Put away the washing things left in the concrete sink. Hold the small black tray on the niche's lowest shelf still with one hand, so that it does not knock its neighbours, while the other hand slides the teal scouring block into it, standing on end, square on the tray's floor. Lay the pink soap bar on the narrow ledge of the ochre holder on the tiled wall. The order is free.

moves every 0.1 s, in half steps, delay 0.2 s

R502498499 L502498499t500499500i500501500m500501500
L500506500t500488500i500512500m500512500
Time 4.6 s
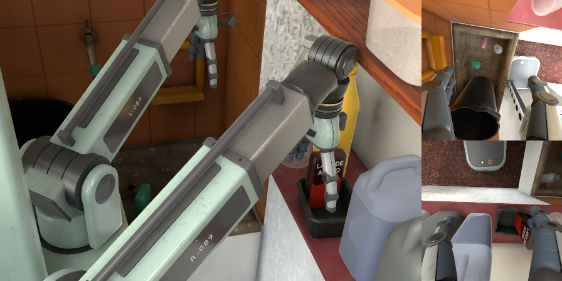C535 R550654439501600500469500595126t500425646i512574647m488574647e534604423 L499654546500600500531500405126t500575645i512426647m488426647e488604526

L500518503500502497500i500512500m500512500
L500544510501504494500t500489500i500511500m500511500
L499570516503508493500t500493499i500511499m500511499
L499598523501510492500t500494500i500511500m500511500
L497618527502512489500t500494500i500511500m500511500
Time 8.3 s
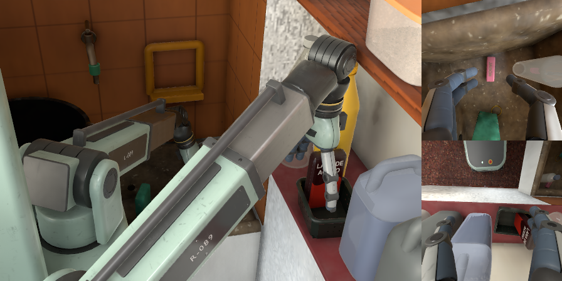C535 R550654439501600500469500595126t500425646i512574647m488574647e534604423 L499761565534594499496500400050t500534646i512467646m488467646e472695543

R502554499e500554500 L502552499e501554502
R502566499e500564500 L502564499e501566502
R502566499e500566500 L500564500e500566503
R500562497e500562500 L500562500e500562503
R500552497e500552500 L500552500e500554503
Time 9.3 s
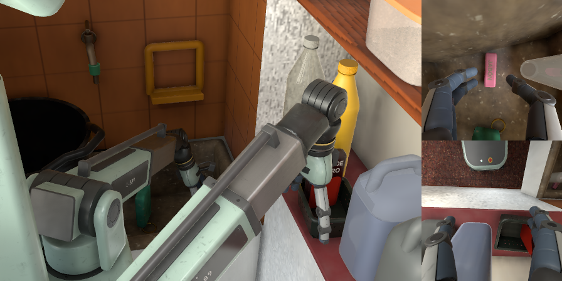C535 R550675439501600500469500595126t500425646i512574647m488574647e534625423 L499782565534594499496500400050t500534646i512467646m488467646e472715543

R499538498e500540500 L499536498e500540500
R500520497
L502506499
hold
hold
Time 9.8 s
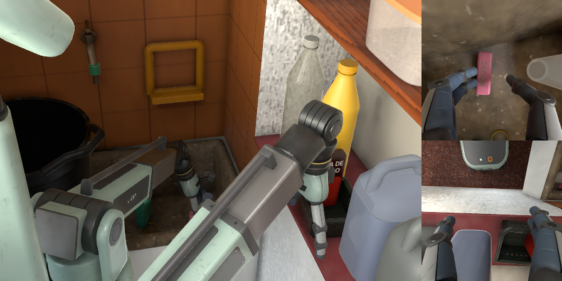C535 R550685439501600500469500595126t500425646i512574647m488574647e533634423 L499792564534594499496500400050t500534646i512467646m488467646e472725543

L496502505
L490502514500502500500
L482502530500504500500
L475502545500506500500
L470504554
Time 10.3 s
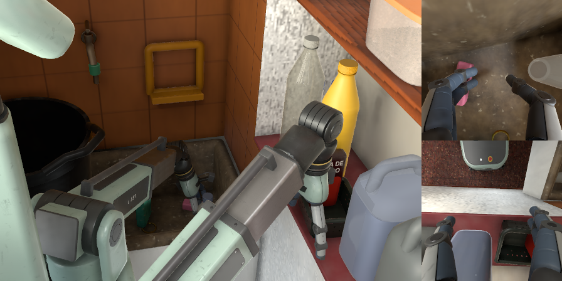C535 R550685439501600500469500595126t500425646i512574647m488574647e534634423 L499792565534594499496500400050t500534646i512467646m488467646e471725544

L470504554500506500500
L474504546
L482502533
L490500517500502500500
hold
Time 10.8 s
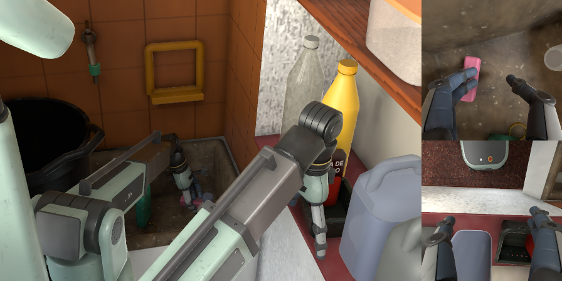C535 R550685439501600500469500595126t500425646i512574647m488574647e534635423 L493793576534594497492500400050t500534646i512467646m488467646e467727554

hold
hold
L501498502501504502500t500506500i500494500m500494500
L501498502503512505500t500518500i500482500m500482500
L500498503509524509500t500530500i500471500m500471500
L498498504514534510500i500474500m500474500
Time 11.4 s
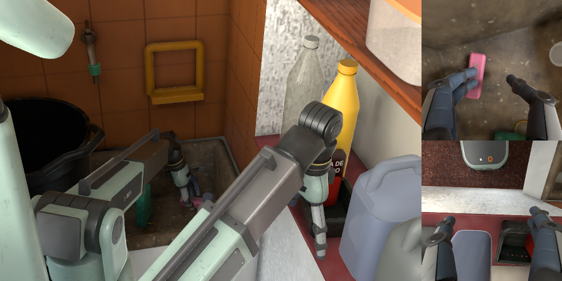C535 R550685439501600500469500595126t500425646i512574647m488574647e534635423 L492793578534594497490500400052t500535646i512466647m488466647e466727557

L499498506519546513500
L499498508522554516500t500506499
L499496508523558518500
L499496508523560518500
L497496507523560518500t500501500
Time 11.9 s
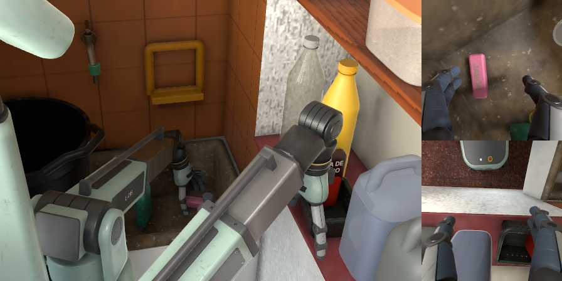C535 R550685439501600500469500595126t500425646i512574647m488574647e534635423 L491794579526597499465508407111t500565646i512436647m488436647e470726557

L500498507523560518500i500499500m500499500
L500498507523560518500
L500498507524558517500
L501498509524558517500
L503498508523560518500
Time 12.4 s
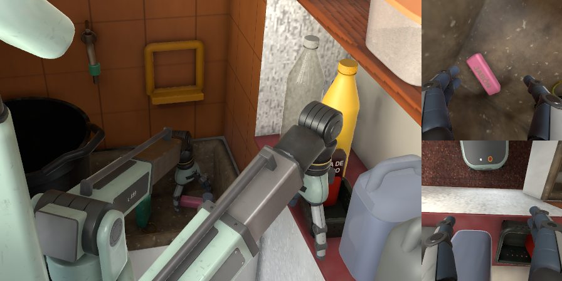C535 R550685439501600500469500595126t500425646i512574647m488574647e534635423 L491793581514599507427515434114t500566645i512435647m488435647e475725554

L504498509523560518500
L504498509523560518500
L507498510524558517500
L509498509524558517500
L509498509522554516500
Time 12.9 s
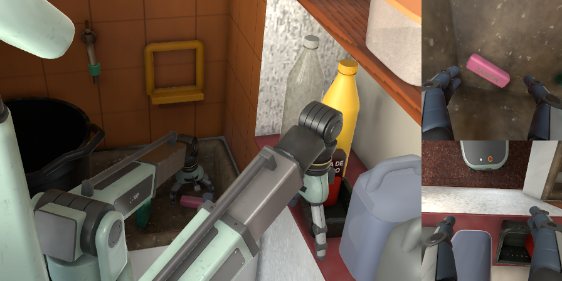C535 R550685439501600500469500595126t500425646i512574647m488574647e534635423 L491794584507598519404512474114t500566645i512435647m488435647e479725550

L509498509518548514500
L507498507515536511500
L505498504510524507500
L503498500505514504500
hold
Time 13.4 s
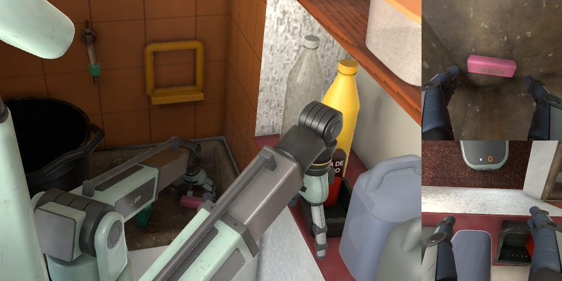C535 R550685439501600500469500595126t500425646i512574647m488574647e534635423 L492794586506595531401502513114t500566645i512435647m488435647e481727545

hold
hold
hold
L500508500
L499518498503500500500
L499534498
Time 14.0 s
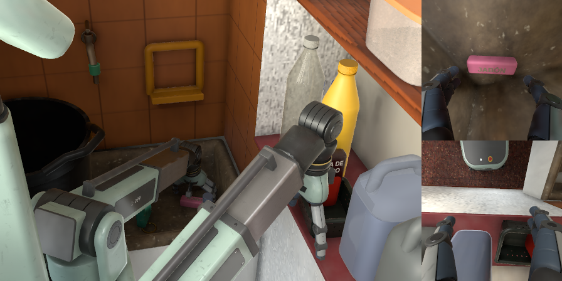C535 R550685439501600500469500595126t500425646i512574647m488574647e534635423 L493794586506594533402500519114t500566645i512435647m488435647e481727544

L499542498t500494500i500504500m500504500
L500538500
L500526500i500504500m500504500
L500512500t500498500i500504500m500504500
Lt500499500i500504500m500504500
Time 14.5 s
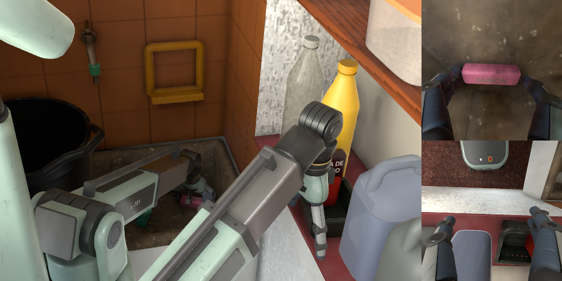C535 R550685439501600500469500595126t500425646i512574647m488574647e534635423 L492801586506594534402500519106t500561645i512438647m488438647e481733544

Lt500499500i500504500m500504500
Lt500498500i500504500m500504500
Lt500497500i500505500m500505500
Lt500497500i500505500m500505500
L499488498i500502500m500502500
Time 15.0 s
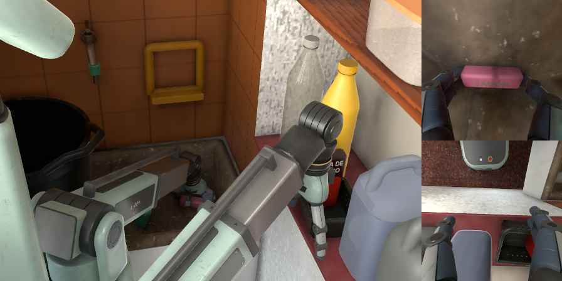C535 R550685439501600500469500595126t500425646i512574647m488574647e534635423 L492802587506594534402500519099t500559646i512443647m488443647e481734544

L498474497500498500500t500489501i500507501m500507501
L494452495500496500500t500481501i500513501m500513501
L488434494500494500500t500478501i500516501m500516501
L484422492500494500500t500478500i500518500m500518500
L484420492500494500500t500478500
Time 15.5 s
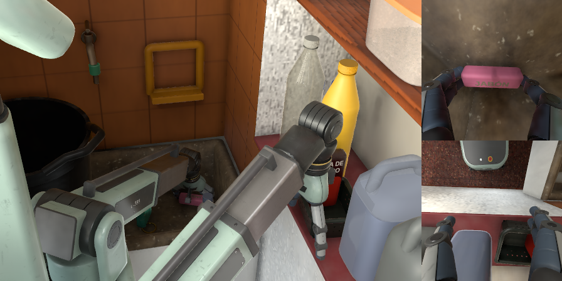C535 R550685439501600500469500595126t500425646i512574647m488574647e534635423 L492798586506594534402500518095t500557646i512445647m488445647e480732544

L487434492500494500500i500518500m500518500
L491452494
L495472496
hold
hold
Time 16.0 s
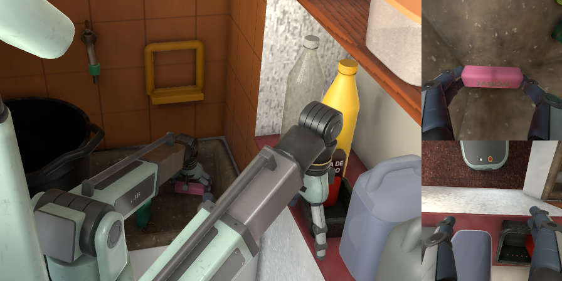C535 R550685439501600500469500595126t500425646i512574647m488574647e534635423 L489784585505594534401500514094t500557646i512445647m488446647e478719541

hold
L499486498500498500500
L498470497500496500500
L495444496500494500500
L493420493500492500500
L493396493501490502500
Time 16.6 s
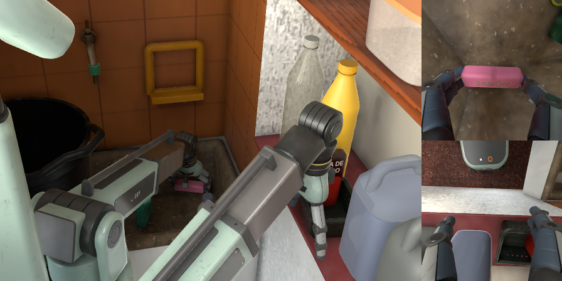C535 R550685439501600500469500595126t500425646i512574647m488574647e534635423 L489782585504594534401500513094t500557646i512445647m488446647e478717541

L491378491501488502500
L493368490500488500500
L493366490500488500500
L494366492498488501500
L494366492498486501500
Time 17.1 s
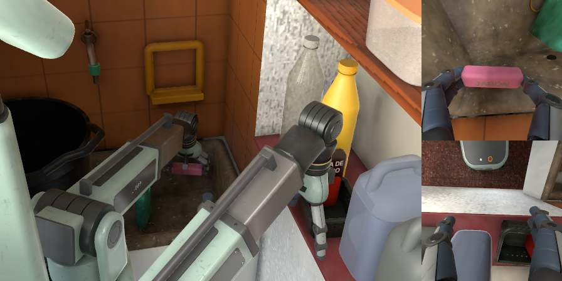C535 R550685439501600500469500595126t500425646i512574647m488574647e534635423 L487761583501594535400499506094t500557646i512445647m488446647e477699539

L494364492498486501500
L494364492500486500500
L494364495500486500500
L493366497500486500500
L492368503500486500500
